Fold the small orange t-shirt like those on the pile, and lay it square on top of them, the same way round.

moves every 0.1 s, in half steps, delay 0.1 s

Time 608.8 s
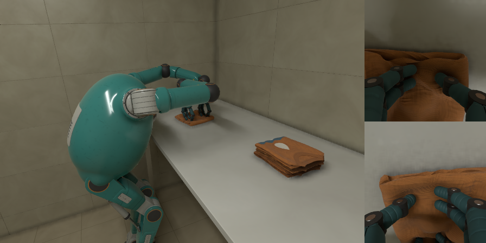C520 R508615575514598515447495585034t500474646i512525646m488525647e533556499 L536615591502600507552505415036t500528645i512475646m488474647e471542624

R496500506t500467498i500537497m500528500 L495500509t500542493i500460495m500456492
R496500506t500460494i500526499m500523500 L497500508t500544489i500476499m500462492
R494500507t500464492i500515501m500520500 L496500506t500537489i500487503m500466492
R495500509t500478494i500508502 L496500506t500526492i500498504m500467491
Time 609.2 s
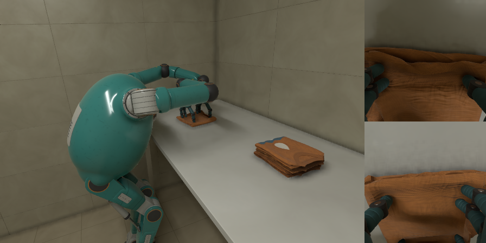C520 R508615576514598514447495585109t500435645i512565645m488557647e532556501 L535615593502600507552505415117t500567642i512429643m488437644e470542625

R497500508t500497501i500506501m500511499 L497500508t500516495i500500503m500466488
R496500506t500508505i500503500m500507499 L497500510t500494504m500506504
R494500507t500510506 L497500508t500486508m500517509
R495500509m500501500 L497500508t500486508m500516509
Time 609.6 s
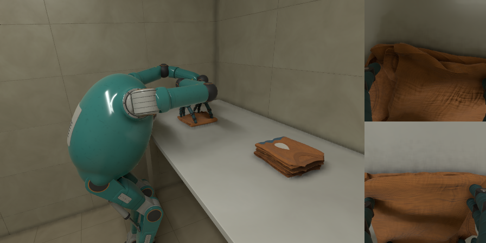C520 R507615578514598514447495585126t500418642i512574647m488573647e531556502 L534615595502600507552505415126t500589637i512426646m488406637e469542626

R495500509 L497500508m500511505
R496500506t500503501 L497500508t500494504
R496500506 L495500509t500495503
R495500509500502500500 L495500509
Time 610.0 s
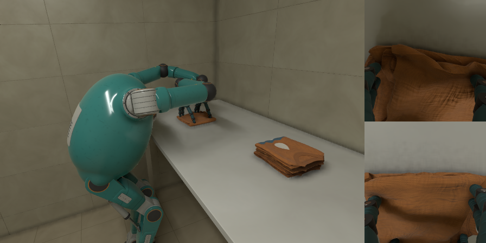C520 R505614579514598514447495585126t500424645i512574647m488574646e530556504 L533615596502600507552505415126t500577644i512426647m488424646e467542627

R495500509 L495500509500500500500m500501500
R495500509 L496500506t500497501
R497500508 L496502506500500500500
R496500506 L495502509
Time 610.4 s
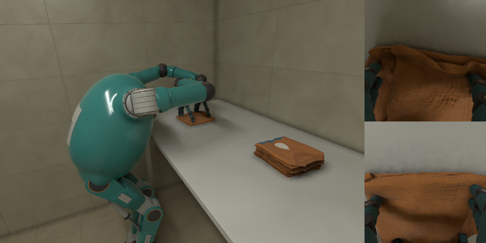C520 R504614581514598514448495585126t500425646i512574646m488574646e529556506 L532614598502600507552505415126t500575646i512426647m488426647e466542628

R496500506497500499500 L495500510500500500500
R495500509 L497500508
R495500509 L497500508t500499500
R497500508t500499500 L495500509500500500500
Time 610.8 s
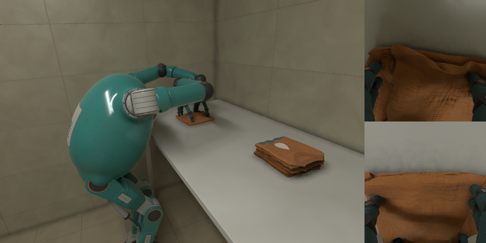C520 R503614583514598512448497585126t500425646i512574646m488574646e527556508 L531614600502600506552504415126t500574646i512426647m488426647e464542630

R496500506 L495502509
R494500507 L497502508
R495500509 L497500508
R495500509 L495500509t500499500
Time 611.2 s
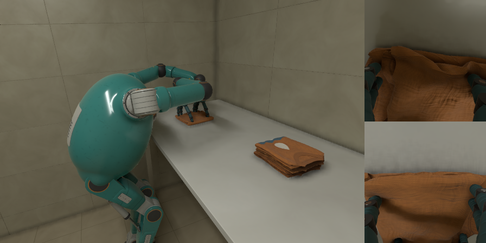C520 R502614584514598512448497585126t500424645i512574646m488574646e526556509 L530615601502600506552504415126t500574646i512426647m488426647e463542631

R496500506t500501500 L494500507t500500499
R497500503 L497500503t500501500
hold
hold
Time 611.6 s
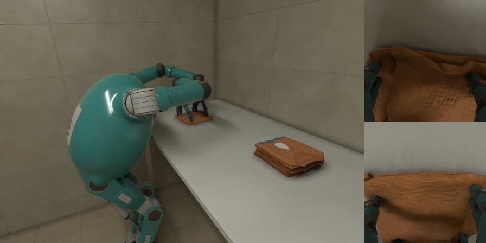C520 R502614585514598513448497585126t500425645i512574646m488574646e525556510 L529614603502600506552504415126t500575645i512426647m488426647e462542631

hold
R500490500 L500492500
R498480501 L500480500497500499500
R499472503499500498500 L500472500
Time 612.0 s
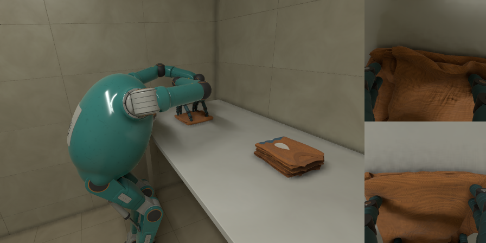C520 R501613585514598513448497585126t500425645i512574646m488574646e525555510 L529613603502600506552504415126t500575646i512426647m488426647e462542631

R499468503497500499500 L501470502497500499500
R499466503 L499466503
R497466503 L499464503497500499500
R494466507499500498500 L498464505497500499500
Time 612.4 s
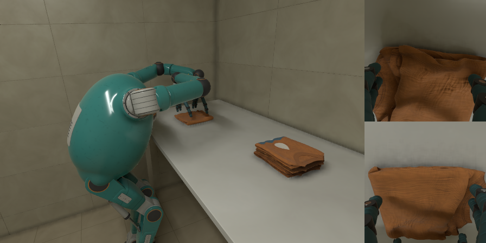C520 R501606586515598512448498585126t500425645i512574646m488574646e524552511 L529606603503600504552502415126t500575646i512426647m488426647e460539632

R489466511 L495466510497500499500
R487466516e480472521 L491466516
R488468520497500499500 L490468519497500499500
R486472520 L491472521
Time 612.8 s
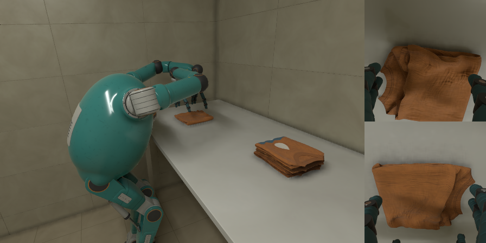C520 R499598589516598511448499585126t500425645i512574646m488574646e521547514 L528598606504600502552500415126t500575646i512426647m488426647e457536633

R485476521 L491476521499500498500
R486478520 L490478519499500498500
R489484515 L491482516
R493492509 L497490510
